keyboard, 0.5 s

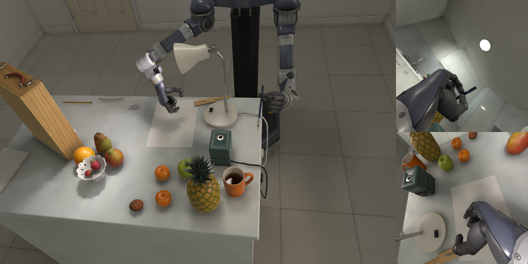R -196 961 997, 80 59 6, -35 56 -75, 27, tips 16 18 107, 16 76 108, 6 43 74, -10 40 66, -21 39 60. L 131 816 840, -89 -41 -18, -36 42 83, 0, tips 18 -36 107, 20 -52 108, 7 -45 63, -10 -43 56, -22 -42 51. Camera 1955, -10 76 64, 99 13 0

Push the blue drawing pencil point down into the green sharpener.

R> d18 r4 s39 i1 e1 l5 L> a93 r25 s30 i11 e12 j4 thumb 0 -2 -2 index 0 3 -1
